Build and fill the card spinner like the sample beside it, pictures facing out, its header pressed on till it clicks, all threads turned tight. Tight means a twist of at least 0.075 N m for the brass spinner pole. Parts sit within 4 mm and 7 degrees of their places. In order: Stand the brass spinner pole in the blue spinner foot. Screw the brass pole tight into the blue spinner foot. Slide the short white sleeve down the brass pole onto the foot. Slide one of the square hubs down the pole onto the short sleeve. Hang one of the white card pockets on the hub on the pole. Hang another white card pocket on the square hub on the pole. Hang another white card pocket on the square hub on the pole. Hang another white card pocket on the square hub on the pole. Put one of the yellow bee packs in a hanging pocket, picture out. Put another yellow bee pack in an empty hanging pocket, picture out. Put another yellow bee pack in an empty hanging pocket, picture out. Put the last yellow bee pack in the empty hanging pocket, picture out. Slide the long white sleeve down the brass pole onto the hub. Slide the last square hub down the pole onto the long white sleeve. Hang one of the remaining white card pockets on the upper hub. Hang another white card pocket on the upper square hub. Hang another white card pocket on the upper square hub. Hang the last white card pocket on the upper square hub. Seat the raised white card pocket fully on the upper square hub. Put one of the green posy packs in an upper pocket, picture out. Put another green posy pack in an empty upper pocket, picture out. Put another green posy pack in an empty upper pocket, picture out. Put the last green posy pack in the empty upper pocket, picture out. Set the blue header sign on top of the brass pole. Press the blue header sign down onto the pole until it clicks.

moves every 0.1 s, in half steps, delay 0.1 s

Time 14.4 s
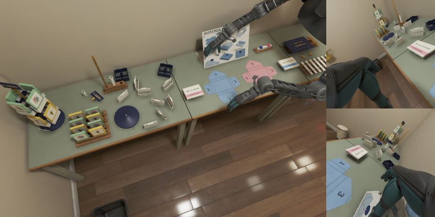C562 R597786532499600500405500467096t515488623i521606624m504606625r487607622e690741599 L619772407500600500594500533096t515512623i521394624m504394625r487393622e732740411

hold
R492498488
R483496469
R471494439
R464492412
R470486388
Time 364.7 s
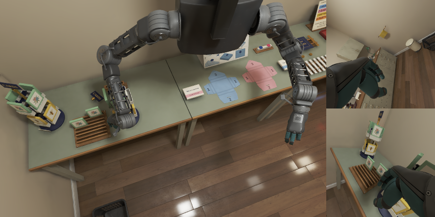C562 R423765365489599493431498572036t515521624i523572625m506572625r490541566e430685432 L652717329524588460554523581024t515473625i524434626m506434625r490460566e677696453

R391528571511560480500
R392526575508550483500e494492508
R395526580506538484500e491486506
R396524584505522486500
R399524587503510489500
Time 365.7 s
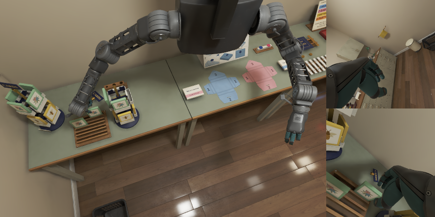C562 R375779405515599505469500595036t515521624i523572625m506572625r490541566e429682435 L652717329524588460554523581024t515473625i524434626m506434625r490460566e677696453

R485522521
R496512507500500500500
R499506502
hold
hold
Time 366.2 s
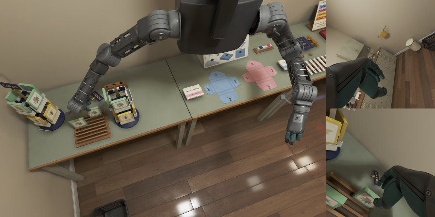C562 R372783410516599505469500595036t515521624i523572625m506572625r490541566e430684433 L652717329524588460554523581024t515473625i524434626m506434625r490460566e677696453

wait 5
R498498501
hold
hold
hold
R504524501498498501500t500505500i500496500m500495500
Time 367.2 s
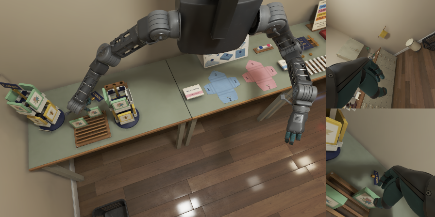C562 R372783410516599505469500595036t515521624i523572625m506572625r490541566e430684432 L652717329524588460554523581024t515473625i524434626m506434625r490460566e676696453

R509548502
R513556503t500505500i500496500m500495500
R509544502t500504500i500496500m500495500
R502524501t500504500i500496500m500495500
R501510502t500504500i500496500m500494500
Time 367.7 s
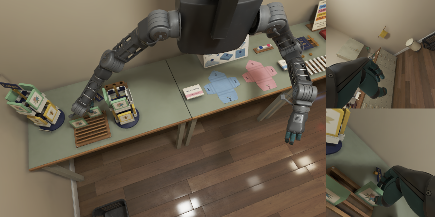C562 R374793411516599505468501595023t515528624i523567625m506565626r490541566e434689427 L652717329524588460554523581024t515473625i524434626m506434625r490460566e677696453

Rt500504500i500496500m500494500
Rt499504500i500496500m500494500
Rt499504500i500496500m500494500
Rt500499500i500496500m500499499
Ri500496500m500500499
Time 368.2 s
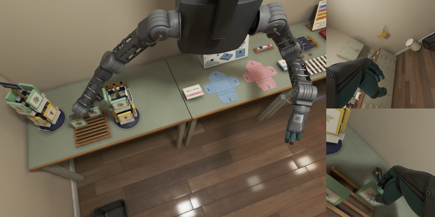C562 R374793411516599505468500595012t515532625i523560625m507558626r490541566e435690425 L652717329524588460554523581024t515473625i524434626m506434625r490460566e676696453

Ri500495500
Ri500495500
Rt500505499i500499499m500498499
Rt501511497i499498498m500496498r500500498
Rt501516495i499496497m499494497r500500497
